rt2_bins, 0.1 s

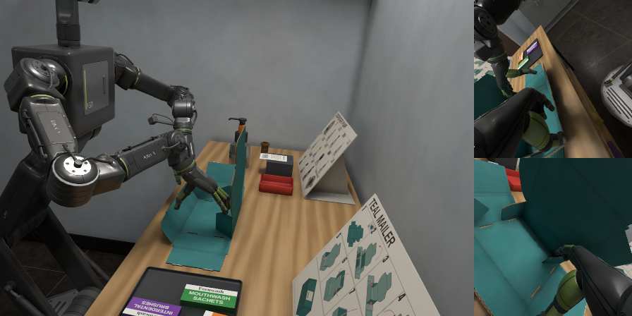R 454 -108 879, -6 -1 -100, 95 29 -7, 96, tips 15 -21 118, 21 115 118, 5 120 119, -8 114 115, -28 112 97. L 347 65 901, 8 16 -98, -15 98 14, 29, tips 15 -16 124, 15 -77 125, 6 -44 74, -10 -41 66, -21 -40 60. Base. Camera 634 -1111 1394, -8 94 -32, 99 12 8

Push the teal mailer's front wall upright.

0 128 128 128 128 128 128 0 128 128 128 128 128 128 128 127 129 128 129 128 128 128 128 129 128 117 128 128 128 177 128 128 128 128 128 128 128 128 128 128 128 128 128 128 128 128 128 128
